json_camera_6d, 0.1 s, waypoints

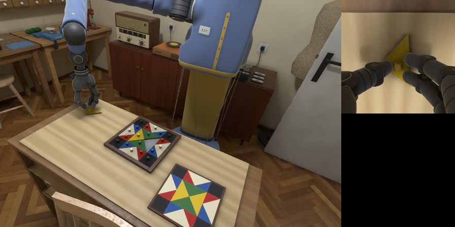R -436 -46 998, -9 79 60, 52 -48 71, 16, tips 0 -20 177, 15 19 178, -15 18 178. Base. Camera 663, 9 -79 -60
{"arm": {"position": [-0.436, -0.046, 0.998], "rotation": [-0.850, -0.379, 0.366, 0.518, -0.477, 0.710], "gripper": 0.016, "thumb": [0.000, -0.020, 0.177], "index": [0.015, 0.019, 0.178], "middle": [-0.015, 0.018, 0.178]}, "base": [0.000, 0.000, 0.000]}

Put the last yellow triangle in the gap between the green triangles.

{"arm": {"position": [-0.437, -0.040, 1.003], "rotation": [-0.849, -0.379, 0.368, 0.520, -0.474, 0.711], "gripper": 0.016, "thumb": [0.000, -0.020, 0.177], "index": [0.015, 0.017, 0.178], "middle": [-0.015, 0.018, 0.178]}, "base": [0.000, 0.001, 0.000]}
